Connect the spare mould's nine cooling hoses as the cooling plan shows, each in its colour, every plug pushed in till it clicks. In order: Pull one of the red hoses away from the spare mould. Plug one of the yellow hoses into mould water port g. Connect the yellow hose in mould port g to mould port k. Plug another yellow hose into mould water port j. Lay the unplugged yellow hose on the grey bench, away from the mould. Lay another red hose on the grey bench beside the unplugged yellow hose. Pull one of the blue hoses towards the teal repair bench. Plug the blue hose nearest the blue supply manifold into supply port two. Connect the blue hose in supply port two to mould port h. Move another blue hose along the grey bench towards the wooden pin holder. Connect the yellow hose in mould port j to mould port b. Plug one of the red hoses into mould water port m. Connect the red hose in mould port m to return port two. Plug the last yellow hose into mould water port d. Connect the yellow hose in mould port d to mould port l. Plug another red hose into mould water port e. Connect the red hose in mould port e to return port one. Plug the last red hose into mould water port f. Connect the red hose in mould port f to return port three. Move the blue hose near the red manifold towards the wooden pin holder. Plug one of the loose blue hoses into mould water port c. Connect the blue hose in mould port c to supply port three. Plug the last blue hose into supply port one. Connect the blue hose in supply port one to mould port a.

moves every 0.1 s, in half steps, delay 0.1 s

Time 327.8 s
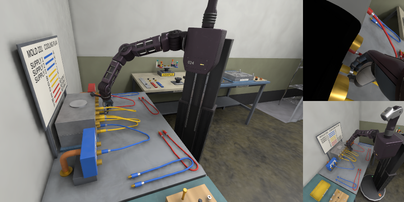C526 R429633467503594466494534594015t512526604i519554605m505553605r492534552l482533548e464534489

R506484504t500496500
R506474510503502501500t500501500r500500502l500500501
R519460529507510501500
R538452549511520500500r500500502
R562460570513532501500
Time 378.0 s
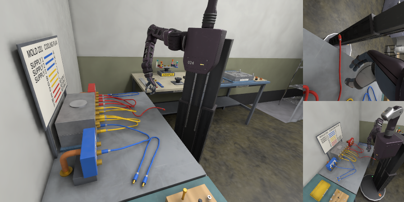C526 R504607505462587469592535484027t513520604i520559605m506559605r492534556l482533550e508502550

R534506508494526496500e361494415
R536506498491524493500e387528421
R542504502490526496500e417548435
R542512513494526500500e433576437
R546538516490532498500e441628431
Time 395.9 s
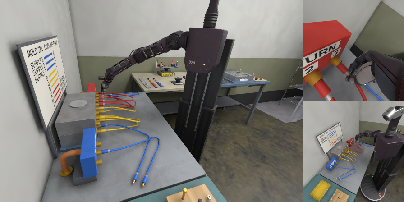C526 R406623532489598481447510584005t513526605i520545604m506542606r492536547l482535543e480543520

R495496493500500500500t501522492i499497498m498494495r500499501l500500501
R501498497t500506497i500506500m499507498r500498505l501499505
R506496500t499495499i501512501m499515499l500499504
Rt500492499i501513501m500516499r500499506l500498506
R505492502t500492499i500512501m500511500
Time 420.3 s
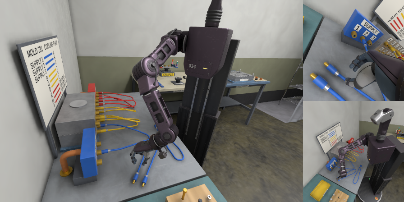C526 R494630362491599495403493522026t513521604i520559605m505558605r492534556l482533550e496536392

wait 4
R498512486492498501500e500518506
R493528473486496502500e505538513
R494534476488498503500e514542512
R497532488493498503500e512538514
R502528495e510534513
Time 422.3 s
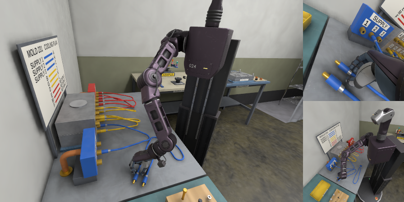C526 R494640357490599486402493521019t513523604i520554605m505554605r492534556l482533550e500548397

Rt500504500i500495500m500496500
Rt500505500i500495500m500496500
Ri500495500m500496500
Rt500505500i500495500m500496500
Rt500502500i500498500m500496501
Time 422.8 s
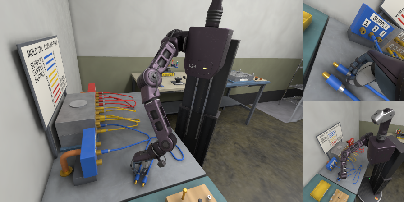C526 R494640357490599486402493521011t513524605i520548606m505548605r492534556l482533550e500548397

Ri500500499m500496500
Rm500495500
Rm500494499
hold
Rt500505499i500501500
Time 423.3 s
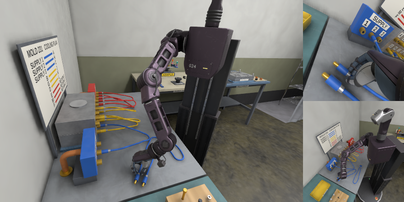C526 R493640357490599486402493521010t513523605i520547605m506543606r492534556l482533550e500548397

Rt500514496i499497499m499496497r500500499l500500499
Rt501523492i498492497m499492495r500500497l500500498
Rt502529489i498489496m499489493
Rl501500498
R499502503r500500498l501500498
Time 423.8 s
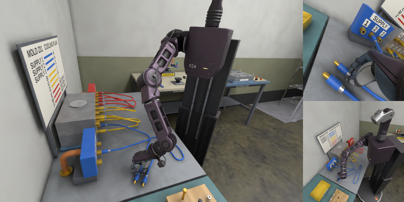C526 R493640356490599486402493521006t512526605i519545604m504543605r492534553l482533549e500548397

R499496503500500500500r500500498e490500506
R499476503495500493500r500500498l500500498
R499450503489502485500t503524491i498493497m502490495r500500498l500500498
R497422503486502478500t503521493i499494498r500500498
R497402503483500470500t503524491i499493497r500500498l500500498
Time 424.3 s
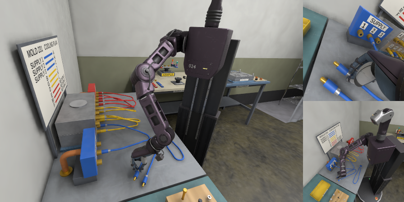C526 R493633357497598482402501522006t512526605i519545604m503543605r492534551l482533546e493544398

R498394505482502466500t503526490i499491497m501488494r500500498
R494394511482504468500t503527489i498490496m501487493r500501498l500501498
R483414533485512474500
R470434558489520479500t503528489
R460462580496524486500r499501499l500501499
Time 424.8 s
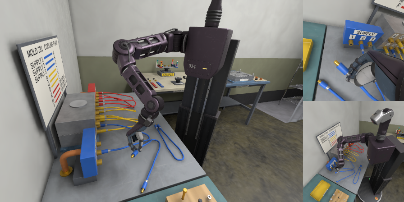C526 R490608361520592466408530525006t513526605i519545605m505543606r492534548l482534543e471523410

R453482591501526491500e453474580
R453492595504528494500e462486581
R455494595505528496500e466490586
R455496595505526496500e473492587
R454496593502526495500e478486592
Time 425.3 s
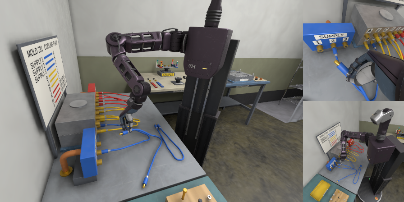C526 R478604386518591461419536546006t513526605i519545605m505544606r491535547l482535543e459518433

R454496593502528495500t502524490i498491496m499487493r500501500e482488598
R454496593503528497500t502522492i499492497m499488494e488490602
R452494594503528497500t502524490i498491496m499487493e497494607
R454494593502526495500t503527489i498490496m499486492e508502612
R456496592502526495500t503528488i498489495e515504615
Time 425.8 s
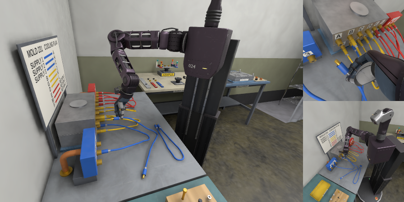C526 R464603410511590459435538566006t513526605i519545605m505543606r491536547l482535543e455515459

R454496593502526495500m499485492e525506613
R452494592500526496500
R453498589503526497500t502521493i498493498m500488494
R460514571519520499500t502519494i498495498m500489495
R466534549536512498500t502522493i497493498m501488494
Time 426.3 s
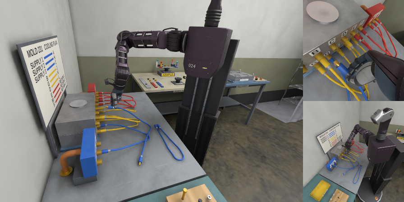C526 R451602435506591459454539580006t512526605i520544605m502543607r491536547l482535543e462515487

R474548515547504498500t503525491i498492497m502488493
R479552491548498500500t503528489i498490496m499486492
R482536484530496500500t503530488i497488495m499485491
R486516486513498501500
R492504497
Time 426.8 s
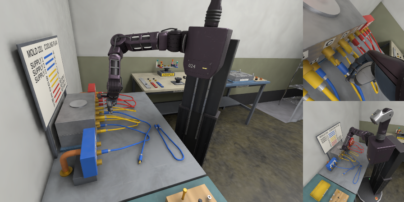C526 R445613438507599491456511589006t513526606i519545605m506543607r491536547l482535543e457520470

Rt502523492i499491497m499488494
R502498499t501517495i501494498m499491496
hold
Rm501491495
Ri499494498
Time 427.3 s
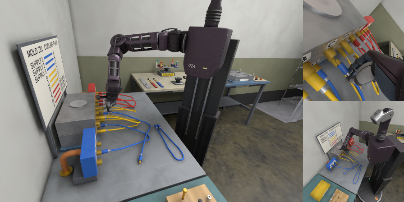C526 R444614438506599492456510589006t513525606i520545606m505542607r491536547l482535543e457521468

hold
R504498498
hold
hold
hold
R497496497
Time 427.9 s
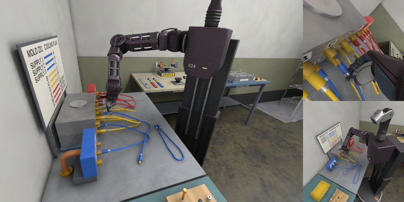C526 R444614438506599492456510589006t513525606i520545606m507542607r491536547l482535543e457521468

R491494495
R491494495
R494496496
R492498497
R492500497
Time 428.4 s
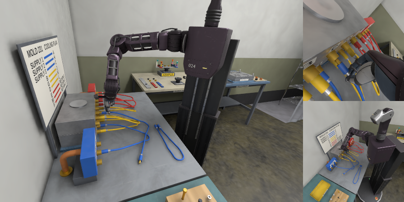C526 R442613437506599492456510589006t513525606i520545606m507542607r491536547l482535543e457520467

hold
R498498496t501521493i499492497m498489494
Rt501524492i498491496m497488494
Rt502526491i498490496m499487493
Rt503528489i497490495m501487492
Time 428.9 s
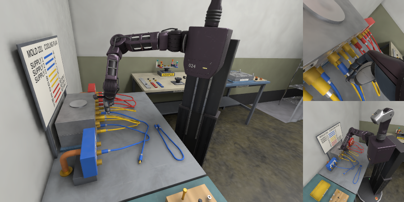C526 R441613437506599492456510589006t512525606i520544605m504542607r491536547l482535543e457520467

R498498496t503532487i497488495m498485491
R490494496502496495500
R480490493504492490500
R475490491503494492500
R474496489
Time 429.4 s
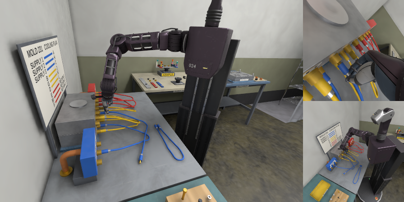C526 R440612436512599494453511588005t513525606i518544606m505541607r491536547l482535543e457520466

R472498486501500502500
R470498484
R475500487
hold
hold
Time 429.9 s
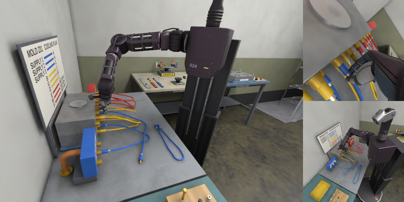C526 R438611436513599495453510588005t512525606i517544605m505541607r491536547l482535543e456520464

R485500489498500501500t503530488i500489495m498487492l500500501
R492498492500500500500t502518494i501497498m500498496r500500502l500500502
R498498496t500502498i502512501m500512499r500497504l501498506
R504498498t500495498i501516500m499517498r500498507l500499504
Rt500494499i501515500m499517499
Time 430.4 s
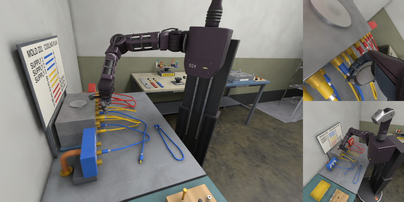C526 R438612436513599496453510588010t512525605i519548605m506546605r491534550l482534546e456520464

R503494503t501493499m500509500l500500501
R503484503t500497500i500502500r500500502l500500501
R507474497500498500500i500499500
R526474478496486502500t500501500l500500501
R551480457494472502500
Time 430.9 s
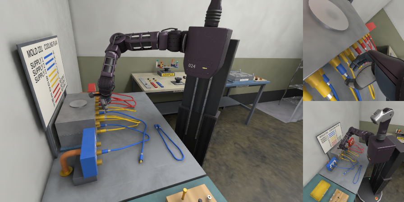C526 R439608435513599495451510587028t512519604i520559605m506559605r491534555l481534548e456519467

R578490437494460502500t500501500e496496469
R596498423495450504500l501500501e494498440
R601502419493448505500e497496419
R604502418493446503500e502494402
R605500419493446503500l500499501e509492392
